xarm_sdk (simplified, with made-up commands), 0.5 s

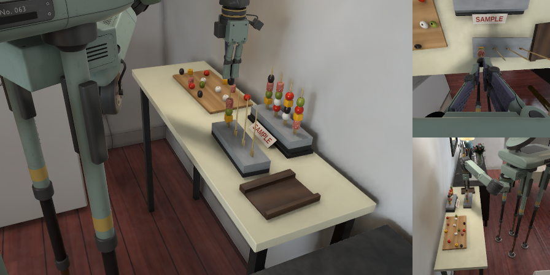R 553 -161 219, 0 0 -100, -52 -86 0, 7. Base. Camera -249 -710 598, 67 52 -53, 63 -78 4
arm.set_servo_cartesian([553.3, -161.5, 218.7, 179.9, 0.1, -31.2])
arm.set_gripper_position(49)
base.move(0.0, 0.0, 0.0)

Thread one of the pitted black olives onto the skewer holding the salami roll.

arm.set_servo_cartesian([554.9, -162.5, 174.6, 179.9, 0.1, -31.2])
arm.set_gripper_position(60)
